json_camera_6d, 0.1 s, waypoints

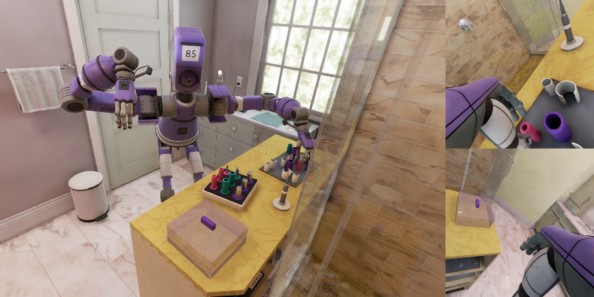R -341 -108 856, -9 88 47, 17 47 -86, 96, tips 15 -12 123, 21 106 124, 4 106 125, -13 107 122. L 390 52 1144, -9 88 47, -38 -46 80, 29, tips 15 -25 124, 24 -68 125, 7 -69 125, -10 -40 66. Base. Camera 621, 8 -88 -47
{"right": {"position": [-0.341, -0.108, 0.856], "rotation": [0.981, -0.006, 0.191, 0.171, 0.473, -0.864], "gripper": 0.096, "thumb": [0.015, -0.012, 0.123], "index": [0.021, 0.106, 0.124], "middle": [0.004, 0.106, 0.125], "ring": [-0.013, 0.107, 0.122]}, "left": {"position": [0.390, 0.052, 1.144], "rotation": [-0.919, 0.109, -0.378, -0.383, -0.462, 0.800], "gripper": 0.029, "thumb": [0.015, -0.025, 0.124], "index": [0.024, -0.068, 0.125], "middle": [0.007, -0.069, 0.125], "ring": [-0.010, -0.040, 0.066]}, "base": [0.000, 0.000, 0.000]}

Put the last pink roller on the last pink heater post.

{"right": {"position": [-0.340, -0.108, 0.856], "rotation": [0.981, -0.009, 0.192, 0.173, 0.475, -0.863], "gripper": 0.096, "thumb": [0.015, -0.012, 0.123], "index": [0.021, 0.106, 0.124], "middle": [0.004, 0.106, 0.125], "ring": [-0.013, 0.107, 0.122]}, "left": {"position": [0.388, 0.066, 1.151], "rotation": [-0.920, 0.109, -0.378, -0.383, -0.462, 0.800], "gripper": 0.014, "thumb": [0.015, -0.033, 0.123], "index": [0.023, -0.062, 0.125], "middle": [0.007, -0.063, 0.125], "ring": [-0.010, -0.040, 0.065]}, "base": [0.000, 0.000, -0.001]}
